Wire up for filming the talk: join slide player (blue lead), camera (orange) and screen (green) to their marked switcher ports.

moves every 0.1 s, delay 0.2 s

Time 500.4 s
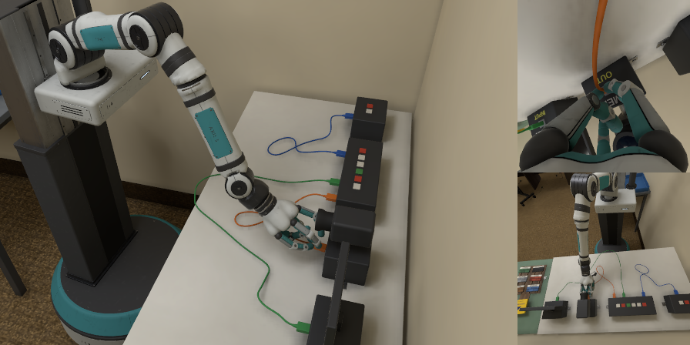C541 R535739456573565477564424486049t500528600i510499647m520528647r480528647l493498645e444615505

Ri481507489
Ri479512485
hold
R504497497
R505498497
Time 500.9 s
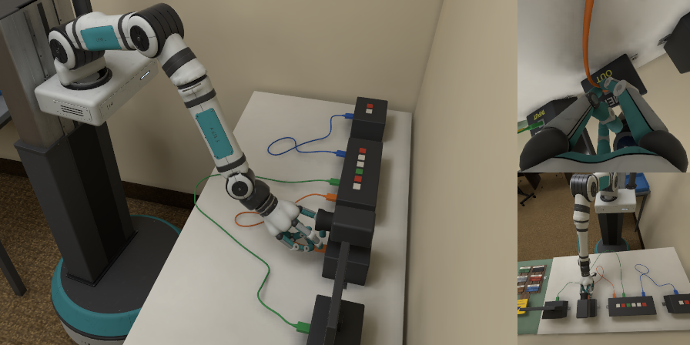C541 R536739455573565477563424486049t500528600i508492648m520528647r480528647l492494646e444615505

R506499496
R507499496
R505498496i497505497
R502498498i495508494
R499498499i495511494
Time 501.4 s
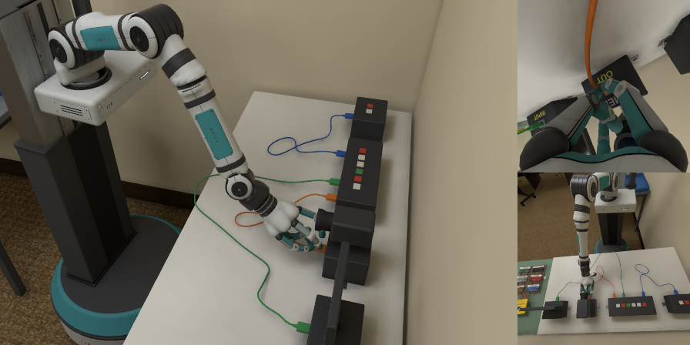C541 R535739456573565477563424486049t500528600i508494648m520528647r480528647l492497646e444615505

R496498501500500499500i492513491
R495497501i487513489
Ri484510488
hold
Ri504489507
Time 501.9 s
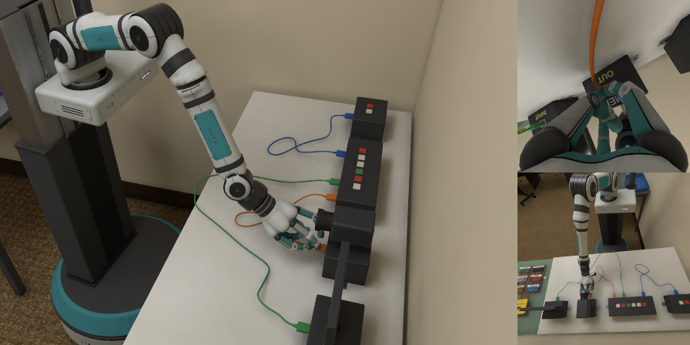C541 R534739455573564477562423486049t500528600i507505643m520528647r480528647l495500644e443614505

R499500501
R497498502500500499500
R494495502499500498500
R493494502499500498500
hold
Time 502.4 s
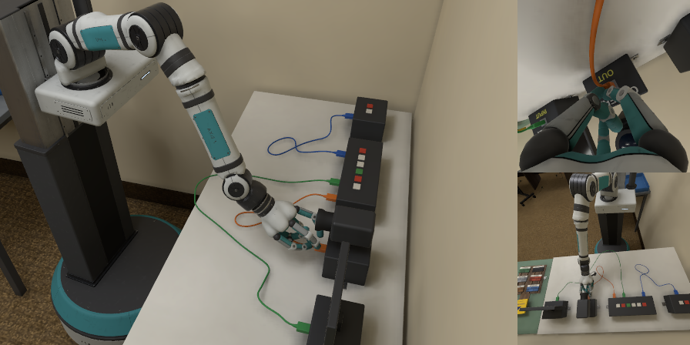C541 R534739456574563477562423486049t500528600i503506643m520528647r480528647l497496644e443614505

R499498500500500499500
Ri496497498
hold
R499499500i511494501l486497504
Rl486496504
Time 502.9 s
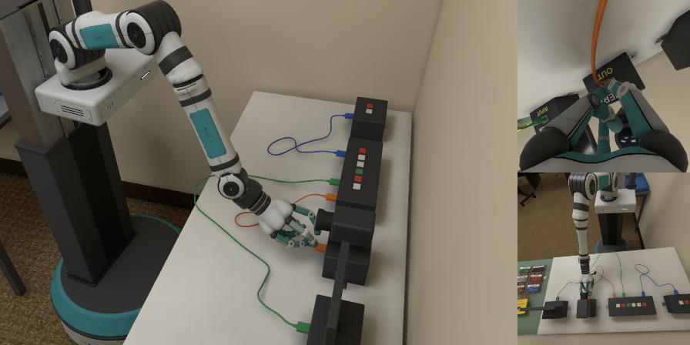C541 R533737456575562476560421486049t500528600i510500648m520528647r480528647l499499642e442613505

Ri508496500l485496504
Ri503498499l490497503
hold
Ri500500499
hold
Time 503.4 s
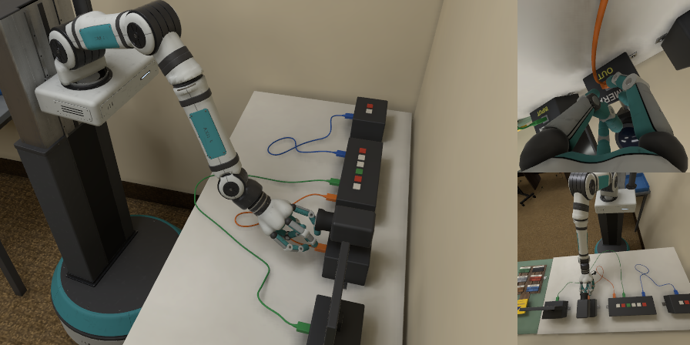C541 R532737456575561476560421486049t500528600i519494648m520528647r480528647l484495646e442613505

hold
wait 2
R502501500501500500500
R505504500502499499500
R506505500503499499500
R505504500503500499500
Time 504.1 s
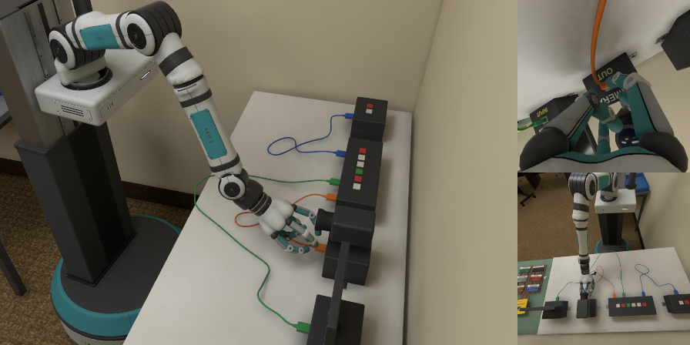C541 R533738456575562477560421486049t500528600i519494647m520528647r480528647l481494647e442613504

R503501500
hold
hold
Ri490503500l510503500
Ri489504499l512503499
Ri488504498l511503498
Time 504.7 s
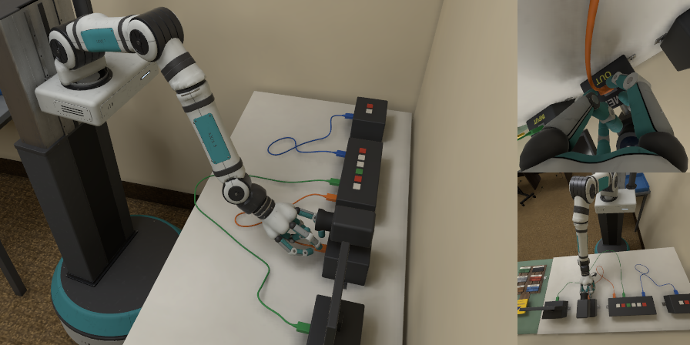C541 R536740456576561479559421484049t500528600i519494647m520528647r480528647l481494647e443616504

Rl507502498
Rl511504495
Ri493502497l516505492
Ri490503496l520506489
R500499500500499500500i486503494l522506486
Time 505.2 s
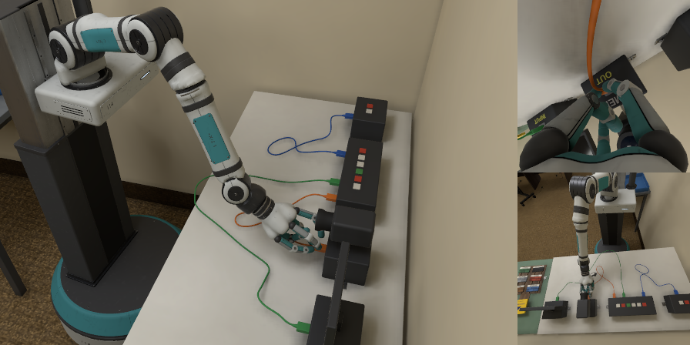C541 R535740456576561479559421484049t500528600i509497647m520528647r480528647l489497648e443616504

Ri483502491l523505484
Ri480501488
R502499501i480500487l521503485
hold
hold
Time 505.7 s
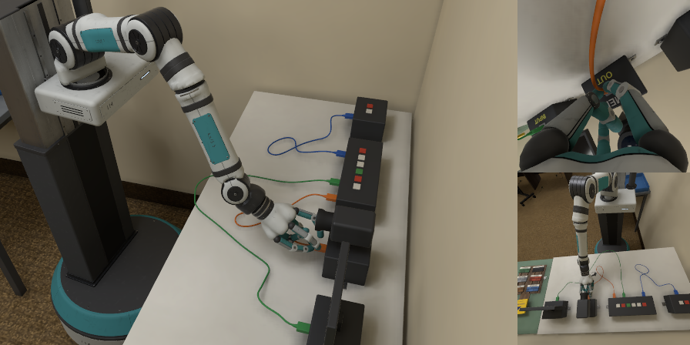C541 R535740456576562480560421484049t500528600i509499648m520528647r480528647l492498647e443616503

R503499500
R505499499
R506499499500500499500i496500497l503501498
R508499499i494501496l504502497
R510499498499500498500i492503494l507504495
R510498498i489505492l510506493
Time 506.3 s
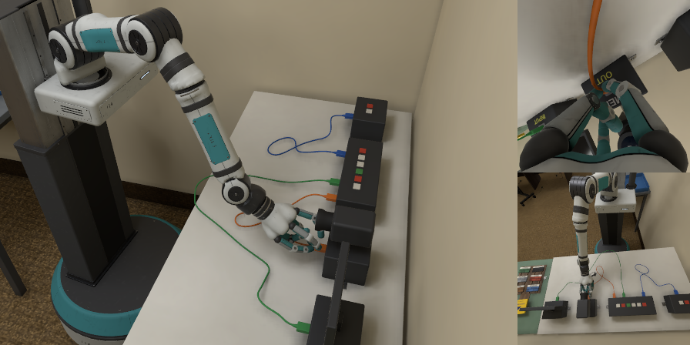C541 R535740456576562480560421484049t500528600i509497647m520528647r480528647l492496647e443617503

Ri487509491l512510492
R510498499i484511490l515513490
hold
hold
hold
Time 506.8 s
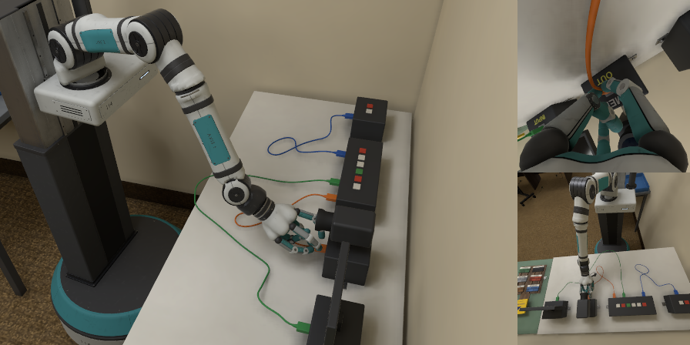C541 R535740455576562479559421484049t500528600i508496646m520528647r480528647l491496646e443617503

hold
hold
hold
hold
hold
hold
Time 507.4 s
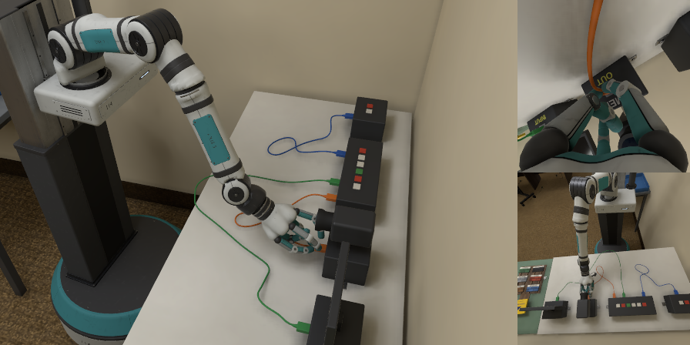C541 R535740456576562479559421483049t500528600i508497646m520528647r480528647l491497646e443617503

hold
hold
hold
hold
hold
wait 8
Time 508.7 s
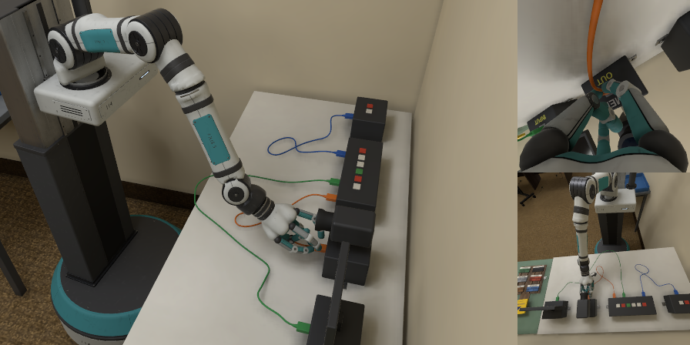C541 R535740456576562479559421483049t500528600i508498646m520528647r480528647l491497646e443617503

hold
hold
hold
hold
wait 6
R508497499
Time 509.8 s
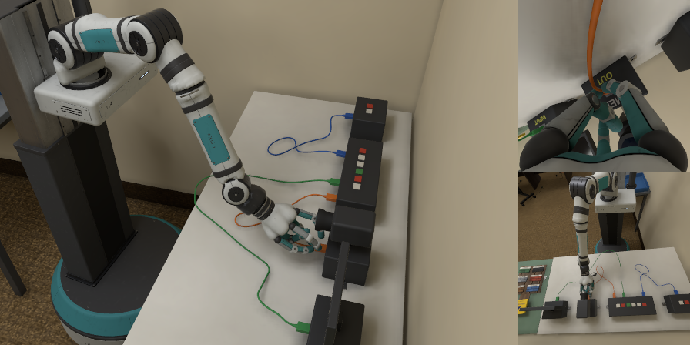C541 R535740456576562479559421483049t500528600i508498646m520528647r480528647l491497646e443617503

R504497499
R501497500
R499496501
R499497501
Ri496494499l506495498
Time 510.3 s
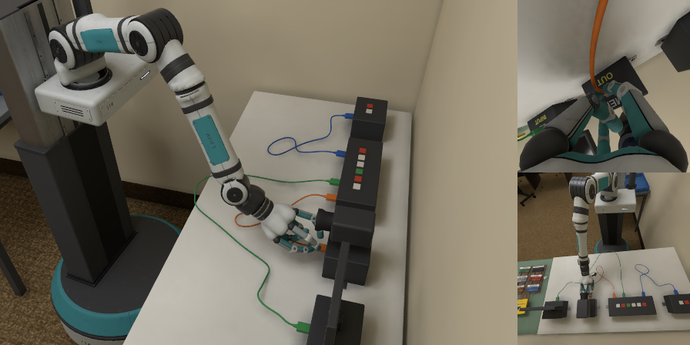C541 R535740456576561479559421484049t500528600i508501646m520528647r480528647l491501646e443617503

Ri495490498l509491497
R500497501i493487497l512488495
Ri489490494l515491492
Ri487495492l517496490
Ri484502490l519503487
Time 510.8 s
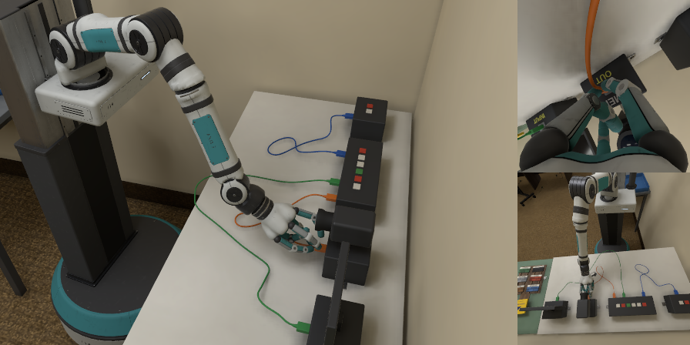C541 R535739456577560479558420484049t500528600i509493647m520528647r480528647l491493648e443616503

Ri506498500l493498500
Ri511496501l489496501
Ri511494500l489494500
Ri512497501l488497501
Ri505502500l494502500
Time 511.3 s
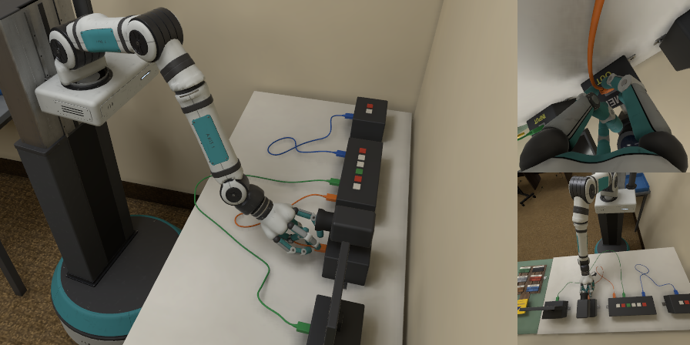C541 R535740456577560479558420484049t500528600i515490647m520528647r480528647l486490647e443616503

Ri502504500l498504500
hold
Ri499502500l501502500
hold
Ri500501500l500501500
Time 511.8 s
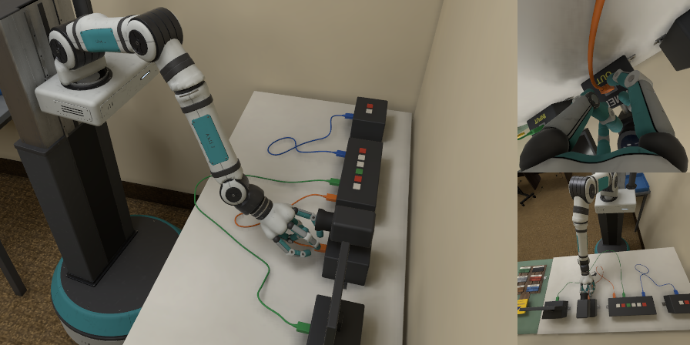C541 R535740456577560479558420484049t500528600i522492647m520528647r480528647l478492647e443616503

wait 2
R492493502
R484485505
R474478507501500502500
R466475509502500506500
R461473510503500511500
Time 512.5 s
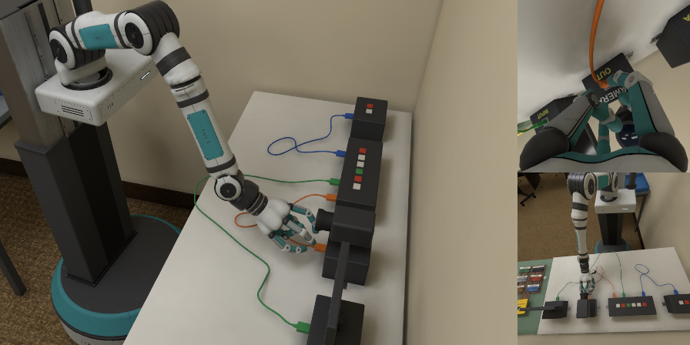C541 R530736457577561479559420484049t500528600i522493647m520528647r480528647l479493647e441612504

R458474510504500514500
R462478509503500514500
R469483508503500512500
R478488506503500509500
R485492503502500506500
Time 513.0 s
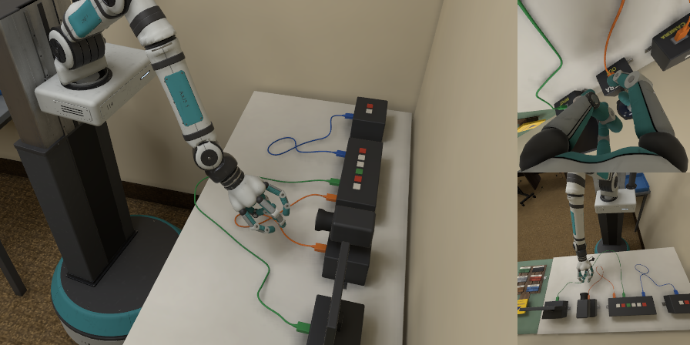C541 R510724463563576483573435480049t500528600i522493647m520528647r480528647l479493647e430592509

R492496501
hold
R499499501
hold
Rt500496513i513496500m509511500r492512500l487496500
R499499500t500481534i515495501m516521503r484521503l486496501
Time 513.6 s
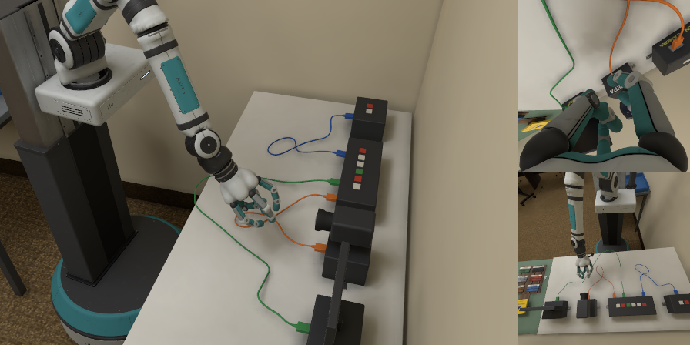C541 R504721464557581485578441479049t500528600i522493647m520528647r480528647l479493647e426586512

Rt500465541i527492505m517523502r484523502l473492505
Rt500473522i527492504m515521500r485521500l473491504
Rt500474511i527491502m512517499r488517499l473491502
Rt500464513i528491498m509513499r491513499l472491498
Rt500452514i525492496m507510499r493510499l475492496
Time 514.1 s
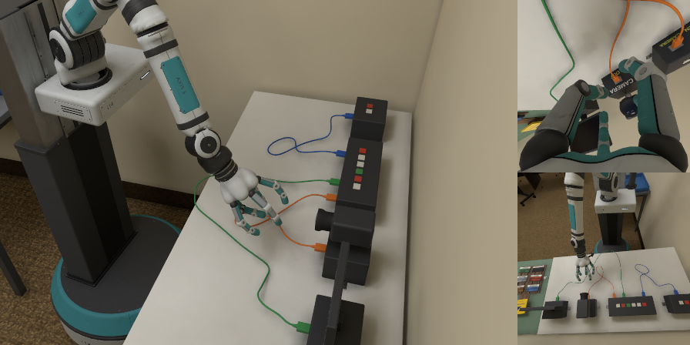C541 R504721464557581485578441479076t500497640i551484652m540554649r461554649l449484652e426586512

Rt500450507i520493496m506509499r494508499l480493496
Rt500452497i514495496m506508498r494508498l485495496
Rt500462493i508497498m505506499r495506499
Rt500476494m503503499r497504499
hold
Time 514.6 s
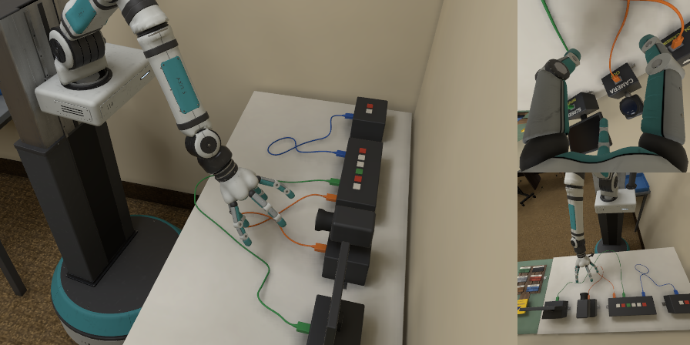C541 R504721464557581485578441479149t500426652i583473647m551570647r449570647l417473647e426586512

hold
hold
hold
hold
hold
